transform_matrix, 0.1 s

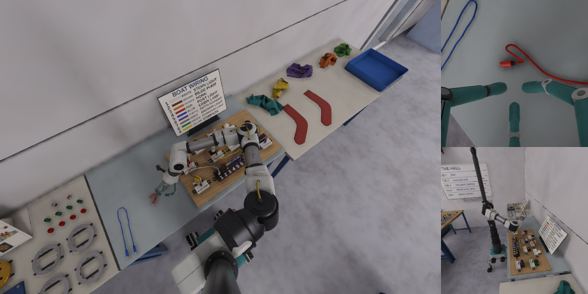R 423 81 67, 0 55 -84, 0 -84 -54, 25, tips 0 -19 199, 16 9 199, -16 9 200. Base. Camera 33 -45 1099, 38 -27 -89, -59 -81 0
matrix: 1.000 -0.001 -0.001 0.423 -0.001 -0.838 0.545 0.081 -0.001 -0.545 -0.838 0.067; gripper: 0.025; thumb: 0.000 -0.019 0.199; index: 0.016 0.009 0.199; middle: -0.016 0.009 0.200
base: 0.000 0.000 0.000

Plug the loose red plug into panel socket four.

matrix: 1.000 -0.001 -0.002 0.424 0.000 -0.839 0.545 0.082 -0.002 -0.545 -0.839 0.046; thumb: 0.000 -0.020 0.200; index: 0.017 0.010 0.200
